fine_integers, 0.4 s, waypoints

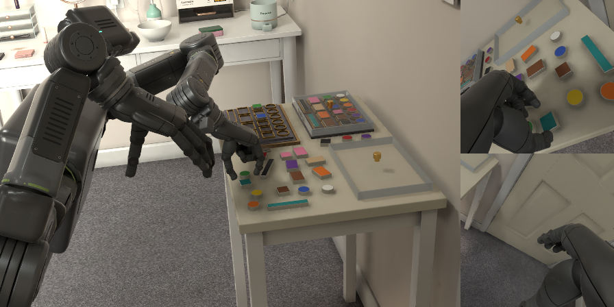R 368 -329 263, 0 0 -100, 100 0 0, 96, tips 15 -12 123, 21 106 124, 4 106 125, -13 107 122, -28 104 102. L 488 63 36, 2 0 -100, -98 -20 -2, 22, tips 15 -21 125, 15 -73 125, 6 -43 74, -10 -40 66, -21 -39 59. Base. Camera 478 -1168 684, -1 90 -44, 100 -2 -8
36812,-32938,26295,-22196,-22187,-6,9600,1494,-1201,12307,2112,10563,12425,394,10631,12533,-1255,10666,12163,-2816,10434,10224,48814,6297,3564,-24174,19791,-214,2247,1494,-2074,12451,1506,-7322,12541,624,-4319,7402,-956,-4017,6593,-2127,-3920,5948,0,0,0

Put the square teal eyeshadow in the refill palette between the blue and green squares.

36804,-32928,26303,-22206,-22198,-6,9600,1492,-1200,12307,2112,10562,12425,393,10631,12533,-1256,10666,12164,-2816,10434,10224,48702,6282,1528,-24167,19792,-210,2280,1506,-2011,12484,1499,-7295,12537,619,-4354,7375,-959,-4008,6589,-2078,-3842,5883,-3,19,0
